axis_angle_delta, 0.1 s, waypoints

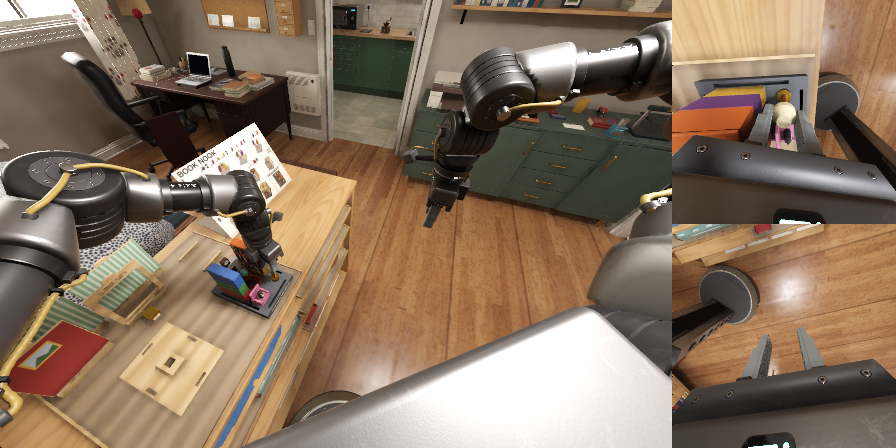R 420 -360 321, 0 0 -100, 76 -65 0, 37. L 546 46 119, 0 0 -100, -83 -55 0, 30. Base. Head -18 48. Camera 124 -25 722, 64 -21 -74, -31 -95 0

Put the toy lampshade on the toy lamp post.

right position: 0.1 0.1 -0.1; rotation: 0.63 -0.20 0.75 0.6
left position: 0.0 0.1 -0.3; rotation: 0.02 0.04 1.00 11.0; gripper: 0.0
base: 0.0 0.0 0.0
head: 0.6 -0.3
